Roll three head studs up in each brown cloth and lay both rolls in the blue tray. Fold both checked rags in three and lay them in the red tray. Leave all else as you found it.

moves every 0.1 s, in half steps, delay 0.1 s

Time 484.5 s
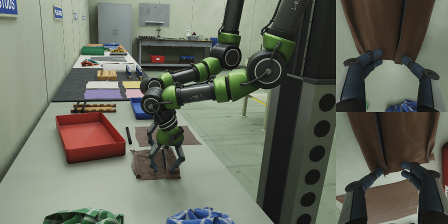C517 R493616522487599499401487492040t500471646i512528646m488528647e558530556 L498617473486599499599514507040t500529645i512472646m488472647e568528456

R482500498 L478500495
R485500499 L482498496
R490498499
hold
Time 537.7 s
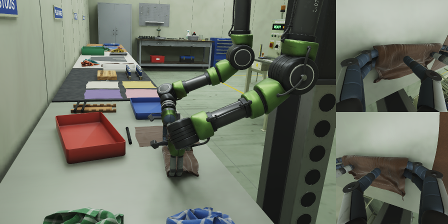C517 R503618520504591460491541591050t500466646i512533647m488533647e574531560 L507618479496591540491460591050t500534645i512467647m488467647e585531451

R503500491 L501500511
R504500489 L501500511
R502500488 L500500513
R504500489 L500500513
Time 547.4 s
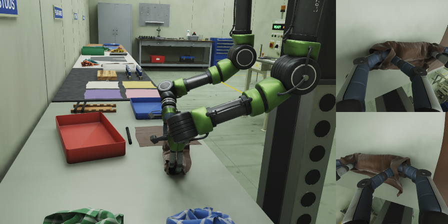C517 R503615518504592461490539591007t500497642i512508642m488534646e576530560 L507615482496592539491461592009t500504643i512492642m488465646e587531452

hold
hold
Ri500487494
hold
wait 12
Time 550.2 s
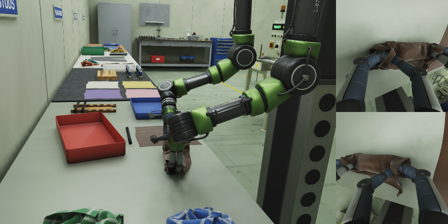C517 R503614518504592461490539591007t500496643i512508642m488533646e576530560 L507615481496592539491461592008t500504643i512492642m488465646e587531452

R503486491 L501484511
R503486491 L501484511
R503486491 L501484509i500513494
R503484491 L501486509
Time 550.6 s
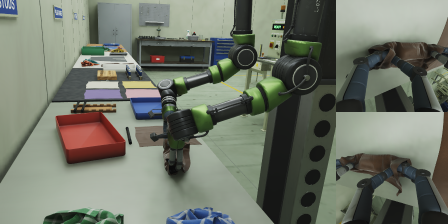C517 R503613518504592461490540591006t500496643i512508642m488532646e577530560 L507613482496592539491461592009t500504643i512492642m488465646e588531452

R503484491 L501484509
R503484491 L503484511
R503486491
R503490492
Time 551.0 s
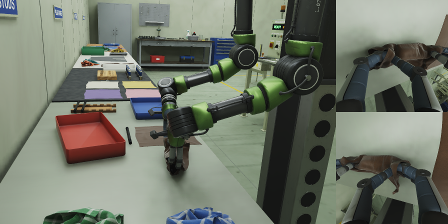C517 R503611518504592461490540591006t500496643i512508642m488531646e578530560 L507610482496592539491461592009t500504643i512492642m488465647e589531452

L501494509
R503496491
L501496511
L501496511
hold
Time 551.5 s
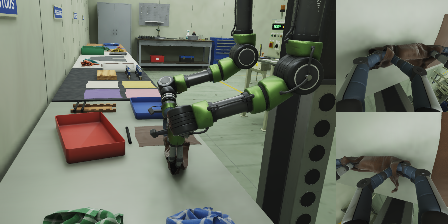C517 R503610518504592461490540591006t500496643i512508642m488531646e578530560 L507610482496592539491461592009t500504643i512492642m488465647e589531452

hold
L501498509
R503502492 L501502509
R503506492 L501506509
R503510492 L501510511
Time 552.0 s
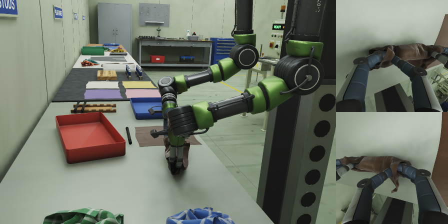C517 R503610518504592461490540591006t500496643i512508642m488531646e578530560 L507610482496592539491461592009t500504643i512492642m488465647e589531452

R501510490 L501510511
R501512490 L501512509
R503512491 L501512509
R503512492 L501512509
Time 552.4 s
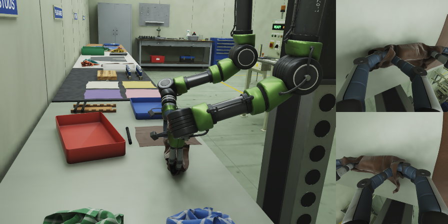C517 R503612518504592461490540591006t500496643i512508642m488531646e577530560 L507612482496592539491461592009t500504643i512492642m488465647e588531452

R503512492 L501512509
R503514492 L501514509
R503514491 L501514509
R503514491 L501514509
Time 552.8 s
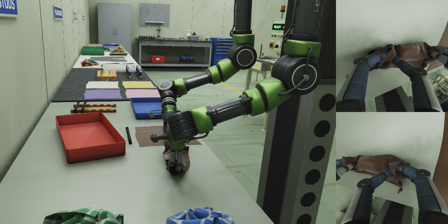C517 R503615518504592461490540591006t500496643i512508642m488530646e576530560 L507614482496592539491461592008t500505643i512492642m488466646e587531452

R503512491 L501514509
R503510491
hold
hold
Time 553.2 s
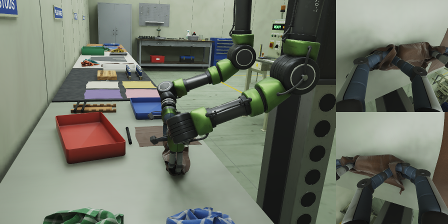C517 R503615518504592461490539591005t500496643i512508642m488529645e575530560 L507616481496592539491461592008t500505643i512492642m488467645e586531452

hold
hold
R506504489
hold
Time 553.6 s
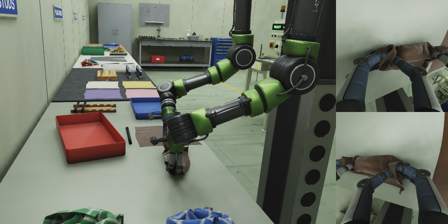C517 R503616518504592461490539592004t500496643i512508642m488527644e575530560 L507616481496592539491461592008t500505643i512492642m488466646e586531452

hold
hold
hold
hold
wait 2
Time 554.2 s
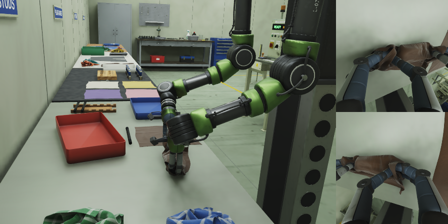C517 R503616518504592461490539591004t500496643i512508642m488527644e575530560 L507616481496592539491461592008t500505643i512492642m488466646e586531452

R505504491 L502500507
R504502493 L503498505
R504500495494502500500 L503498503506498500500
R503498497 L502496501
R503494499494502500500 L503494499508498501500
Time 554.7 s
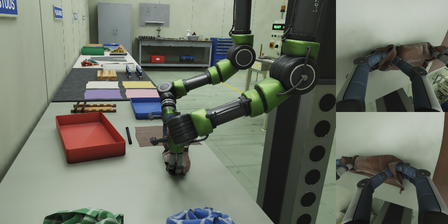C517 R503616518504592461490540591003t500496643i512508642m488526644e575530560 L507616481496592539491461592008t500505643i512492642m488466646e586531452

R503492499 L502492501
R505490497 L503490503
R506488496 L504488506
R506486496 L506486506
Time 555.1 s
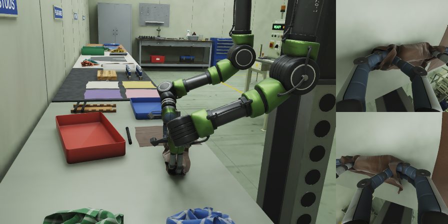C517 R503615519504591459491541591002t500496643i512508642m488522644e575530560 L507615480496591541490459591006t500505643i512493642m488470646e586531452

R506484496 L506484506
R508486496 L506484508
R508488494 L506486508
L504490508
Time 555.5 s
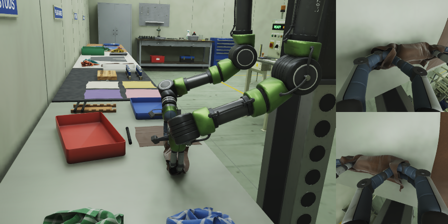C517 R503613520504591459491541591001t500496643i512508642m488522644e577530560 L508613480496591541490458590006t500505643i512493642m488471646e588531452

hold
hold
hold
hold
